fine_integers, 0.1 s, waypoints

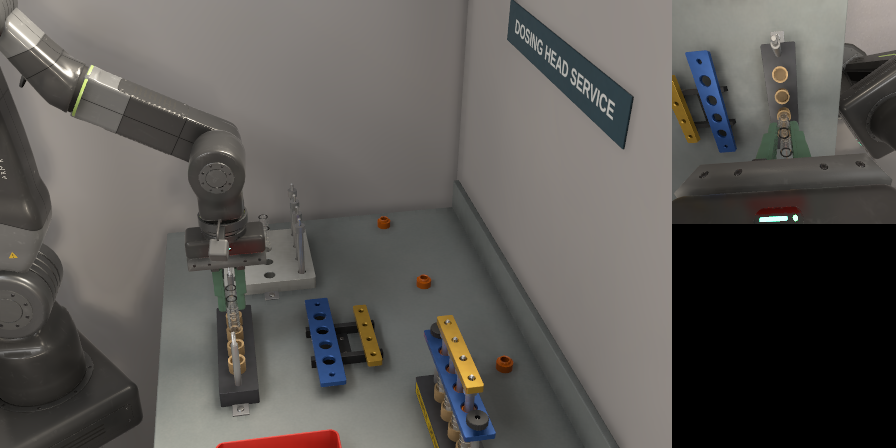R 280 -253 98, 0 0 -100, -83 56 0, 17. Camera -255 -1082 809, 58 64 -51, 73 -68 -2
27957,-25343,9819,14682,-27755,-9,1708

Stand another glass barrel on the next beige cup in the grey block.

27924,-25309,9248,14551,-27858,58,3107
